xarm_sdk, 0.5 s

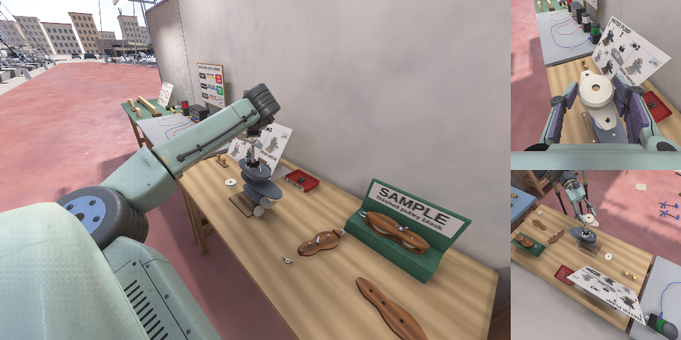R 680 507 1134, 48 69 -54, 82 -58 0, 59. Base. Head 41 32. Camera 223 59 1369, 64 56 -53, 66 -75 0
arm.set_servo_cartesian([680.5, 507.3, 1134.1, -179.6, -57.3, 54.4])
arm.set_gripper_position(417)
base.move(0.0, 0.0, 0.0)
head.move(41.2, 32.3)

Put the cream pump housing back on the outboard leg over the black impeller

arm.set_servo_cartesian([693.8, 480.2, 1092.6, -179.7, -57.1, 57.0])
arm.set_gripper_position(364)
base.move(0.0, 0.2, 0.0)
head.move(41.1, 32.3)
